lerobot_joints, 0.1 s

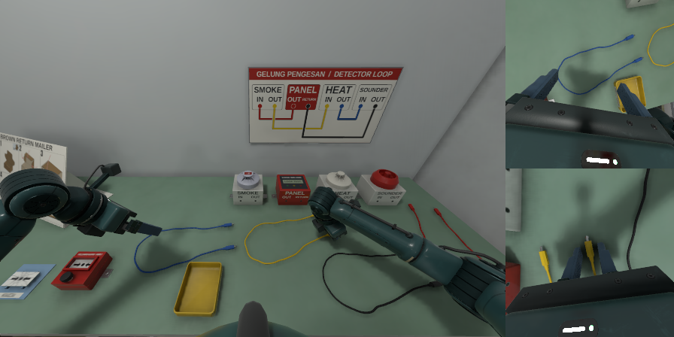R joints 45 38 -60 98 34 -105 117, 476 -275 16, 14 -40 -90, -95 -32 0, 30. L joints 11 57 2 133 66 -95 13, 396 294 176, 42 -19 -89, -43 -90 0, 110. Torso joints 456. Base. Head 0 35. Camera 117 0 541, 82 0 -57, 0 -100 0
{"right_j1.pos": 45.2, "right_j2.pos": 38.2, "right_j3.pos": -59.7, "right_j4.pos": 97.7, "right_j5.pos": 33.9, "right_j6.pos": -105.3, "right_j7.pos": 117.0, "right_grip.pos": 27, "left_j1.pos": 10.6, "left_j2.pos": 57.1, "left_j3.pos": 2.0, "left_j4.pos": 132.9, "left_j5.pos": 66.1, "left_j6.pos": -94.7, "left_j7.pos": 13.0, "left_grip.pos": 100, "t1.pos": 456.1, "forward.pos": 0.0, "left.pos": 0.0, "turn_left.pos": 0.0, "pan.pos": 0.1, "tilt.pos": 34.9}

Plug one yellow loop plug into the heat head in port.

{"right_j1.pos": 45.2, "right_j2.pos": 38.2, "right_j3.pos": -59.7, "right_j4.pos": 97.7, "right_j5.pos": 33.9, "right_j6.pos": -105.3, "right_j7.pos": 116.9, "right_grip.pos": 0, "left_j1.pos": 10.6, "left_j2.pos": 57.1, "left_j3.pos": 2.0, "left_j4.pos": 132.9, "left_j5.pos": 66.1, "left_j6.pos": -94.7, "left_j7.pos": 13.0, "left_grip.pos": 100, "t1.pos": 456.1, "forward.pos": -0.2, "left.pos": 0.0, "turn_left.pos": 0.0, "pan.pos": 0.1, "tilt.pos": 34.9}
